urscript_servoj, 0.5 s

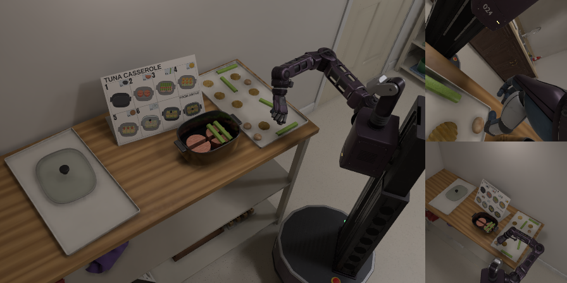R joints 100 46 -91 106 129 -69 -82, 426 -58 107, 24 18 -95, -66 75 -3, 19, tips 13 17 90, 14 62 92, 5 36 62, -8 33 56, -18 33 50. Torso joints 566. Base. Camera 325 1287 1398, 18 -65 -74, -94 -33 6
servoj([1.7518, 0.8018, -1.5859, 1.8466, 2.2499, -1.2092, -1.4239])
rq_move(193)
set_thumb([0.013, 0.017, 0.090])
set_index([0.014, 0.062, 0.092])
set_middle([0.005, 0.036, 0.062])
set_ring([-0.008, 0.033, 0.056])
set_little([-0.018, 0.033, 0.050])
set_torso([0.566])
set_base([0.000, 0.000, 0.0000])

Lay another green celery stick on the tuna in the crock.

servoj([1.5904, 1.0899, -1.5398, 1.9628, 2.3545, -1.2994, -1.9423])
rq_move(192)
set_index([0.013, 0.063, 0.092])
set_middle([0.005, 0.036, 0.061])
set_little([-0.018, 0.033, 0.049])
set_base([0.000, 0.000, -0.0002])
